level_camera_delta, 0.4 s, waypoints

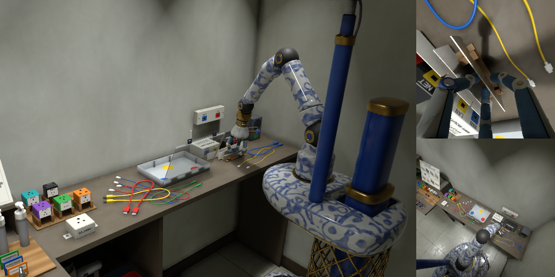R 178 718 1696, -10 99 10, -27 7 -96, 21, tips 0 -19 146, 16 9 147, -16 9 147. Base. Camera 1556, 2 36 93, 100 -5 0

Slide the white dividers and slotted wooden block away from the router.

R536500463500500500501t500500500i500500500m500500500 B500500500
